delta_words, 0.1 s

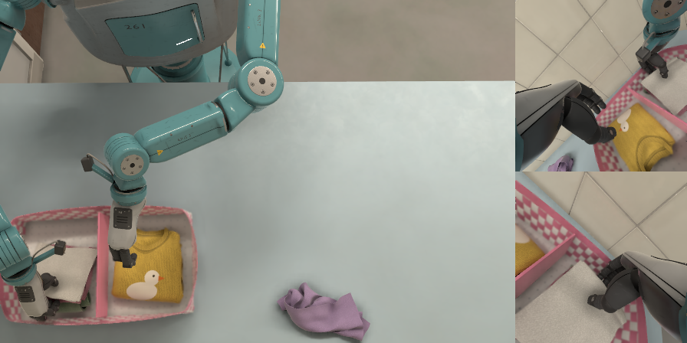R -459 1198 7, 2 99 12, 0 12 -99, 28, tips 15 25 124, 21 69 125, 4 68 125. L -263 1069 109, -2 99 -17, 9 17 98, 41, tips 15 -19 124, 21 -75 125, 4 -75 125. Base. Camera 2042, 0 97 23, 100 0 0

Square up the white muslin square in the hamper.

R up 6 near 1 tipnear 3 open 2t500499500i500500500m500502500 L right 0 open 1t500500500i500499500m500500500
